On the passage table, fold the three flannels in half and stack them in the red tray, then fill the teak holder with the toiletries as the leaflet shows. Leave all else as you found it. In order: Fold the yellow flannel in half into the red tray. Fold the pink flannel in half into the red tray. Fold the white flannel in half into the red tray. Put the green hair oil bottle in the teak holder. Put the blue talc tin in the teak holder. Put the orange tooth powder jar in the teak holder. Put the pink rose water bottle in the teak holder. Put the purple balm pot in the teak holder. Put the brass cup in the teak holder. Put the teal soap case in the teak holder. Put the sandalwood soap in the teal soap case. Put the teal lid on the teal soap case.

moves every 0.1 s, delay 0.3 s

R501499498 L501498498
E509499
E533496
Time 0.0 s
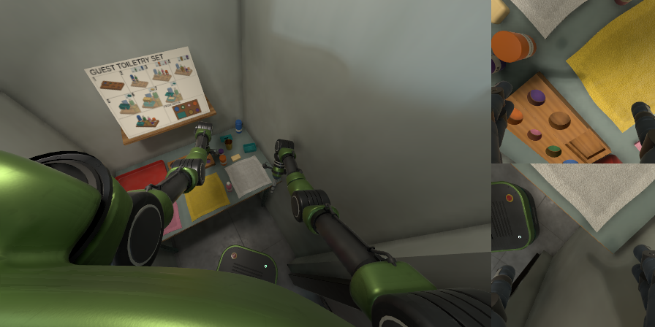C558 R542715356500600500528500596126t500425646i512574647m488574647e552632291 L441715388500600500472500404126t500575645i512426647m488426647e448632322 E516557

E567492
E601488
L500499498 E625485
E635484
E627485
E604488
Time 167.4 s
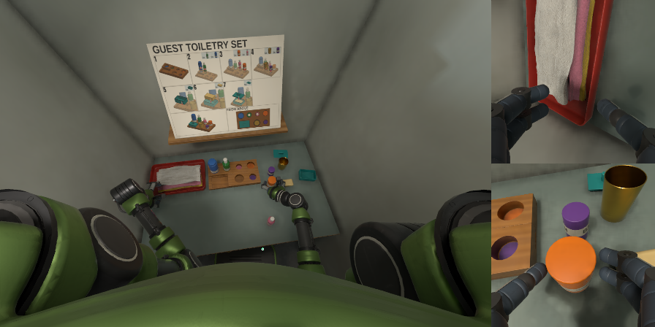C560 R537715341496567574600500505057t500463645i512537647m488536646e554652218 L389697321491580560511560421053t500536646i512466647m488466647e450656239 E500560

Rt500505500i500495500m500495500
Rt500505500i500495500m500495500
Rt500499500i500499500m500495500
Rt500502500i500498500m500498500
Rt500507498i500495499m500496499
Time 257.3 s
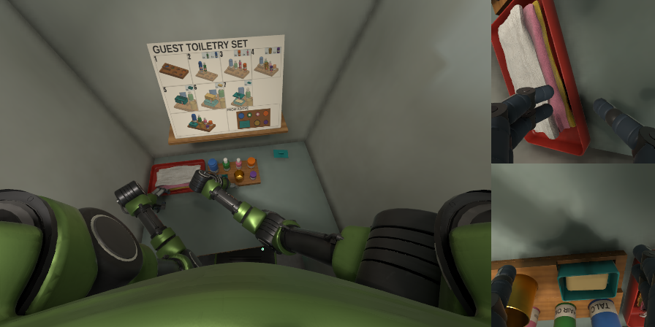C560 R470709330497598519401500486126t500427646i512573647m488573647e524648266 L396705315515585551476553419043t500531646i512471646m488470647e451656239 E500560

R538500503
R544500504501501500500t500502499i500497499m500497499
R546499504502501500500t500504500i500496500m500496500
R549499504502501500500t500505500i500496500m500496500
R550499505502501500500t500503501i500497501m500497501
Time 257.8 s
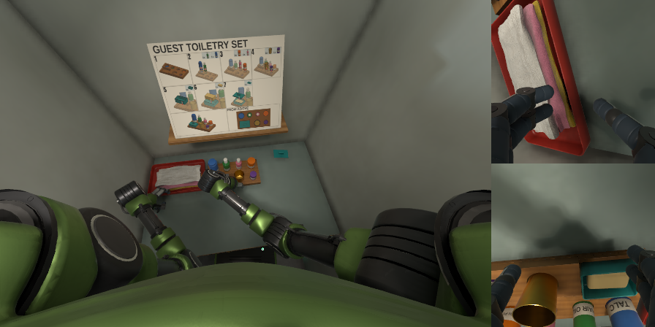C560 R480709331497598520401500487117t500432646i512566647m488566647e532651263 L396705315515585551476553419043t500531646i512471646m488470647e451656238 E500560

R550500505t500502500i500497500m500497500
R549500505501502500500i500498500
R546500505t500505501i500496501m500496501
R543500506501502500500t500503500i500496500m500495500
R541500508t500503500
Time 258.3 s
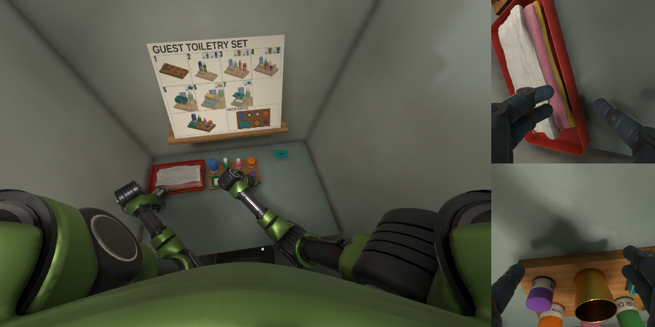C560 R501709333497598521401499488108t500437646i512562647m488562647e544655256 L396705315515585551476553419043t500531646i512471646m488470647e450656239 E500560

R541499511502502499500t500505499i500497499
R542499516502502499500t500502499i500497499m500496499
R542500519501503499500t500506500i500496500m500496500
R542500523501503500500t500504500i500495500m500495500
R540499525501503500500t500504500i500494500m500495500
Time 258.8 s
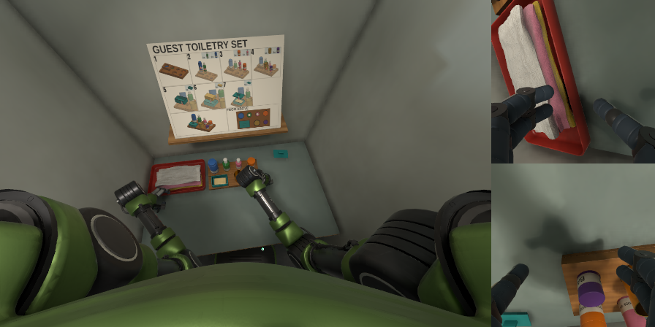C560 R519709337497597522400499491097t500442646i512556647m488556647e551656250 L396705315515585551476553419043t500531646i512471646m488470647e450656239 E500560

R539499527501503500500t500504500i500495500m500495500
R536499528t500504500i500495500m500495500
R533499529501503499500t500504500i500495500m500495500
R529499528t500504500i500495500m500495500
R525500528501503500500t500504500i500495500m500495500
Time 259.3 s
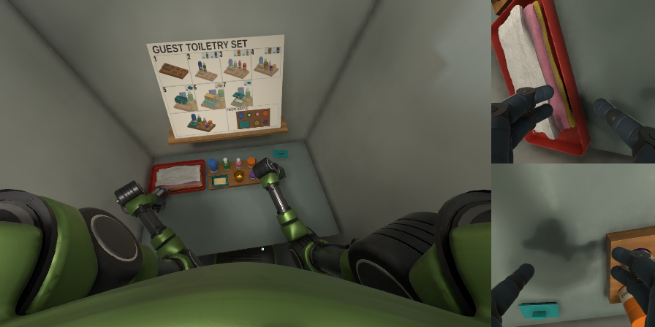C560 R537709347498597523400499495084t500448646i512549646m488549647e552656252 L396705315515585551476553419043t500531646i512471646m488470647e450656239 E500560

R521500529t500504500i500495500m500495500
R517500533501502500500t500504500i500495500m500496500
R515501537500502499500t500504500i500495500m500496500
R513503541500502499500t500504500m500497500
R512504544500502500500t500505500i500496500m500496500
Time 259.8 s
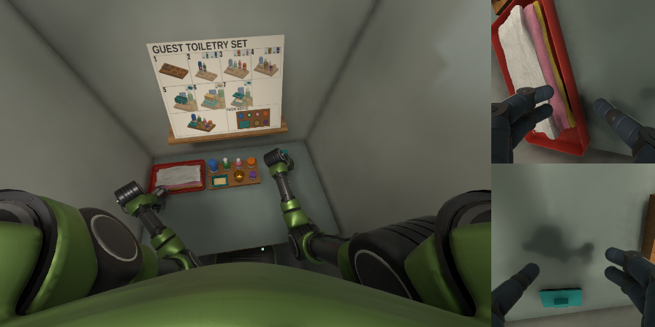C560 R549710359499597524400499498071t500454646i512543646m488542647e551654261 L396705315515585551476553419043t500531646i512471646m488470647e450656238 E500560

R510504546501502500500t500505500
R509504545501502500500t500505500i500496500m500496500
R507503541t500501500i500499500m500499500
R506503535500502500500t500504499i500496500m500496500
R505502526t500504500
